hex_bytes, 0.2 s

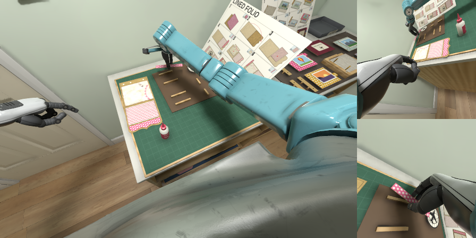R -49 458 589, 6 100 -1, -1 1 100, 18, tips 15 28 125, 21 60 125, 4 61 125. L -380 374 198, 2 100 4, -43 4 -90, 0, tips 32 -78 94, 29 -110 121, 5 -40 64. Base. Camera 532, 0 86 50, 100 0 0

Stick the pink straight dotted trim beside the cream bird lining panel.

800800800800800800D8A800800800800800800800800800800800800800800800FFF8008008008008008008008008008007FF846
